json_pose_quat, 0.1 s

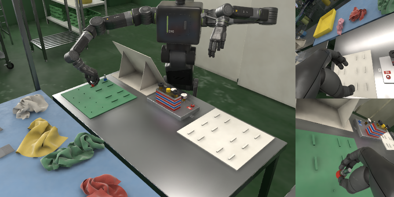R 368 -505 102, 0 0 -100, -27 96 0, 13, tips 14 32 123, 25 60 125, 6 60 125, -10 43 56, -22 42 50. L 399 238 384, 0 0 -100, -98 17 0, 49, tips 15 -15 124, 24 -79 125, 6 -79 125, -10 -40 66, -22 -39 59. Base. Camera 1847 236 968, -83 -21 -52, -23 97 -2
{"right": {"position": [0.368, -0.505, 0.102], "rotation": [0.002, -0.136, 0.991, -0.001], "gripper": 0.013, "thumb": [0.014, 0.032, 0.123], "index": [0.025, 0.060, 0.125], "middle": [0.006, 0.060, 0.125], "ring": [-0.010, 0.043, 0.056], "little": [-0.022, 0.042, 0.050]}, "left": {"position": [0.399, 0.238, 0.384], "rotation": [0.001, 0.642, -0.766, 0.000], "gripper": 0.049, "thumb": [0.015, -0.015, 0.124], "index": [0.024, -0.079, 0.125], "middle": [0.006, -0.079, 0.125], "ring": [-0.010, -0.040, 0.066], "little": [-0.022, -0.039, 0.059]}, "base": [0.000, 0.000, 0.000]}

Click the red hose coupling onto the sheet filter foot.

{"right": {"position": [0.369, -0.458, 0.129], "rotation": [0.001, -0.119, 0.993, 0.000], "gripper": 0.000, "thumb": [0.017, 0.053, 0.115], "index": [0.022, 0.048, 0.121], "middle": [0.005, 0.050, 0.120], "ring": [-0.010, 0.042, 0.056], "little": [-0.021, 0.042, 0.050]}, "left": {"position": [0.398, 0.239, 0.384], "thumb": [0.015, -0.014, 0.124], "middle": [0.006, -0.080, 0.126], "little": [-0.021, -0.039, 0.059]}}
